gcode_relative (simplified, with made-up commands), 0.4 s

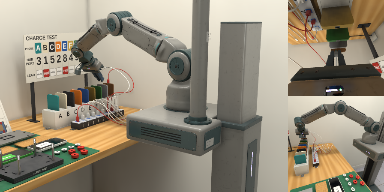R 739 -251 192, 3 -66 -75, 100 4 0, 11. Base. Camera -658 1197 503, 59 -78 -20, -79 -61 0

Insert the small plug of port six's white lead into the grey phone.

G91 G1 X8.8 Y-11.9 Z-11.7 A0.3 B0.0 C0.0 S0.2
